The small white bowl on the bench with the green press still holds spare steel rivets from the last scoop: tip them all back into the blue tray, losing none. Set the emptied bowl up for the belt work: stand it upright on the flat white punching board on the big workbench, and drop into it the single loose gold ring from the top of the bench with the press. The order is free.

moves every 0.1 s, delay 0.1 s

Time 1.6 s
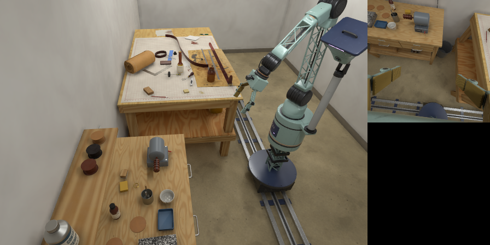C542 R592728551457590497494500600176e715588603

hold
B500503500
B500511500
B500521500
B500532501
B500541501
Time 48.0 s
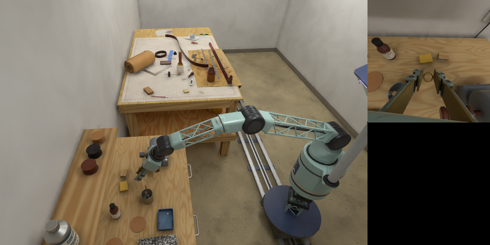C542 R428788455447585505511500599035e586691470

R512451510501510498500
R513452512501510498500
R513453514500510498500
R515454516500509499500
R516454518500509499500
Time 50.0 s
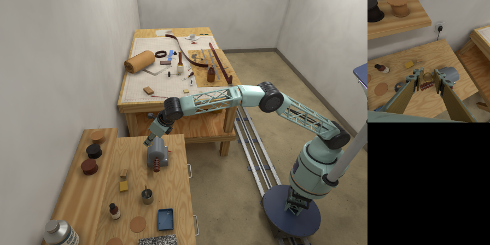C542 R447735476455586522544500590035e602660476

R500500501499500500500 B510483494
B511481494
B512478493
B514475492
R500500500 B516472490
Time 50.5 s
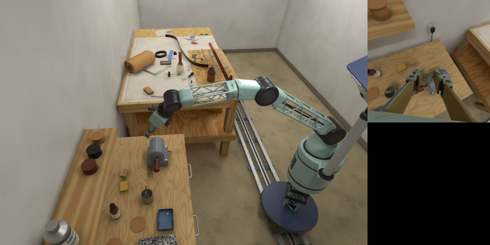C542 R446735494455587523546500589035e601660491

R500500500 B518470489
B520468489
B521465488
B523462487
B525461487
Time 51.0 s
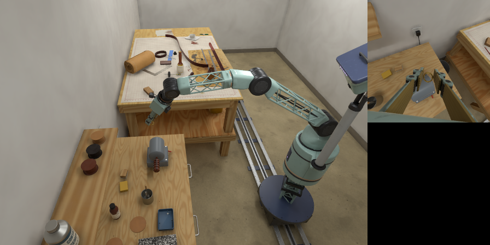C542 R444735525456587525549500587035e599660516

B527459486
B529457485
B531455484
B532453484
B534451483
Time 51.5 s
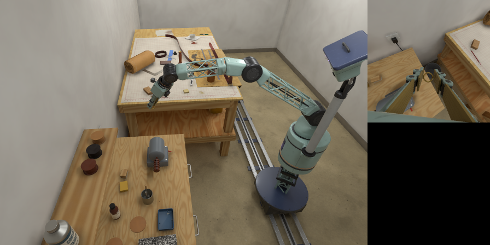C542 R443735568458587527554500584035e597660550

B537450482
B539449482
B540448481
B542447481
B544446481
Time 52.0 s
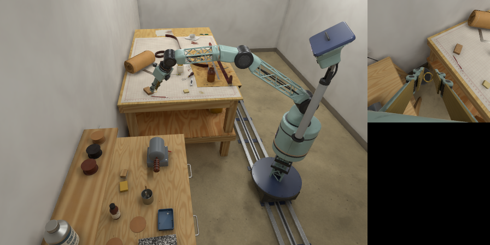C542 R442735621459587529559501580035e595660593

B545446480
B547446480
B549446479
B551445479
B552445479
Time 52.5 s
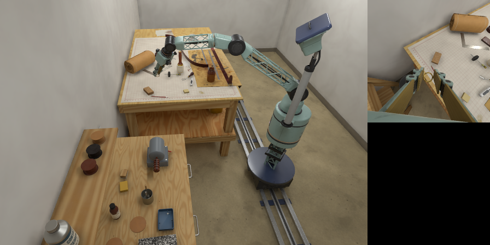C542 R443735681462586532565501576035e593660642

R500500500501500500500 B554446479
R500500500 B555447479
B555446479
B556447478
B558449478
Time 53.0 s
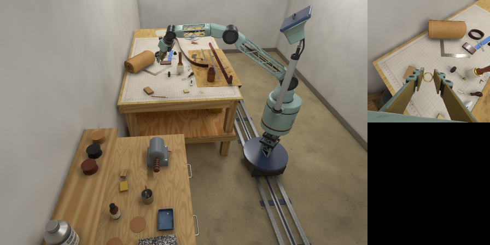C542 R446735745465586536571500570035e592660694

B559450479
B559451479
B559452479
B559453479
B560455479
